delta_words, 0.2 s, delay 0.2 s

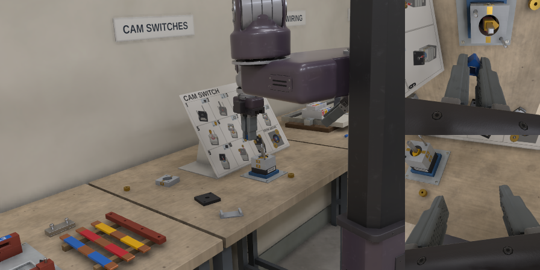R 385 310 1281, -69 67 28, 37 -1 93, 66. L 123 330 1224, -1 100 0, 55 1 -83, 14. Base. Camera 466, -2 25 97, 100 8 0

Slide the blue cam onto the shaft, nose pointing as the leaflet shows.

R right 0 tipaway 0 L right 42 down 15 away 7 ccw 12 tipright 1 close 14 B500500500
